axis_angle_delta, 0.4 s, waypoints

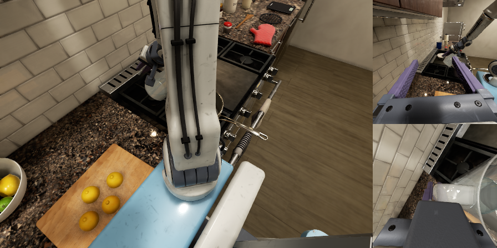R 649 -399 269, 72 -10 -68, -65 -45 -62, 10. L 602 105 489, 27 -96 -8, -96 -27 11, 80. Camera 202 -59 678, 33 -47 -82, -81 -58 0

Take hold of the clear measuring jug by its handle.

right position: -1.4 -1.0 1.2; rotation: 0.58 -0.82 0.00 15.0; gripper: 0.0
left position: 0.0 0.0 0.0
